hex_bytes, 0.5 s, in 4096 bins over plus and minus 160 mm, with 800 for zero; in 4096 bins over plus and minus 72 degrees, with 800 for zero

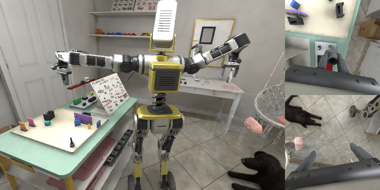R 748 221 1077, 0 100 0, -99 0 -13, 110. L -605 316 994, 0 100 0, -92 0 40, 27. Base. Camera 560, 2 37 93, 100 -4 0

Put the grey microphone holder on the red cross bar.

8008008008008008000002D684371B8007FF74AFEF800800800
